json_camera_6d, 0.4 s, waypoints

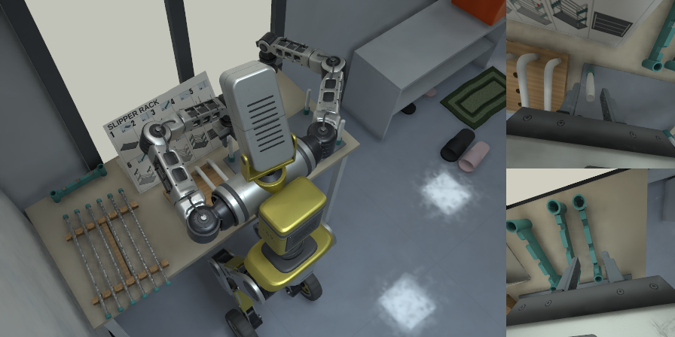R 56 -350 1947, 0 53 84, 81 -50 32, 41. L -83 -102 1757, 0 53 85, 79 -52 32, 38. Base. Camera 1573, 0 -53 -85
{"right": {"position": [0.056, -0.350, 1.947], "rotation": [-0.590, -0.683, 0.430, 0.807, -0.497, 0.318], "gripper": 0.041}, "left": {"position": [-0.083, -0.102, 1.757], "rotation": [-0.607, -0.676, 0.417, 0.794, -0.516, 0.320], "gripper": 0.038}, "base": [0.000, 0.000, 0.000]}

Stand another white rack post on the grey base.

{"right": {"position": [0.056, -0.350, 1.947], "rotation": [-0.590, -0.683, 0.430, 0.807, -0.497, 0.318], "gripper": 0.041}, "left": {"position": [-0.090, -0.096, 1.708], "rotation": [-0.607, -0.676, 0.417, 0.794, -0.515, 0.321], "gripper": 0.038}, "base": [0.000, 0.000, 0.000]}
